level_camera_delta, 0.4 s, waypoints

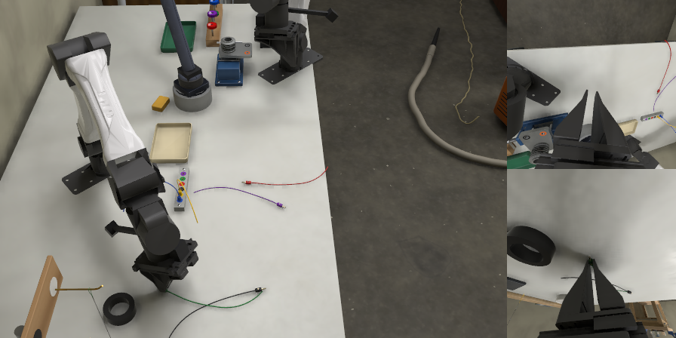R -191 887 559, 25 93 -27, 46 13 88, 7. L 85 782 1135, 1 97 -24, -24 -23 -94, 13. Camera 1701, -1 72 70, 100 2 0

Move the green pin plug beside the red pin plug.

R502456504500501501493
